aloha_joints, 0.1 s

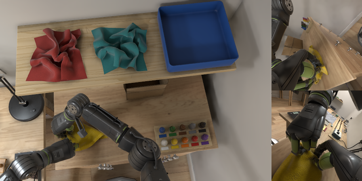R joints 59 -1 -61 50 83 -75 -57, 487 96 21, -13 -2 -99, -13 99 0, 3, tips 16 39 123, 24 59 125, 6 56 124, -10 42 56, -22 42 51. L joints 42 48 -63 115 63 -50 -41, 424 97 28, 37 -1 -93, 1 100 -1, 1, tips 14 -39 124, 25 -53 125, 6 -57 124, -10 -43 56, -22 -42 51. Torso joints 470. Base. Camera 277 -144 1044, 31 -8 -95, -22 -98 1
[0.725, 0.836, -1.097, 2.001, 1.093, -0.869, -0.721, 0.01, 0.014, -0.039, 0.124, 0.025, -0.053, 0.125, 0.006, -0.057, 0.124, -0.010, -0.043, 0.056, -0.022, -0.042, 0.051, 1.034, -0.026, -1.060, 0.877, 1.447, -1.306, -0.986, 0.03, 0.016, 0.039, 0.123, 0.024, 0.059, 0.125, 0.006, 0.056, 0.124, -0.010, 0.042, 0.056, -0.022, 0.042, 0.051, 0.470, 0.000, 0.000, 0.000]

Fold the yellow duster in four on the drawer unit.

[0.725, 0.836, -1.097, 2.001, 1.093, -0.868, -0.721, 0.00, 0.019, -0.068, 0.110, 0.020, -0.039, 0.119, 0.005, -0.046, 0.119, -0.010, -0.043, 0.056, -0.021, -0.041, 0.051, 1.030, -0.026, -1.062, 0.877, 1.445, -1.304, -0.987, 0.00, 0.019, 0.063, 0.111, 0.021, 0.046, 0.120, 0.005, 0.045, 0.118, -0.011, 0.043, 0.056, -0.021, 0.042, 0.051, 0.470, 0.000, 0.000, 0.000]
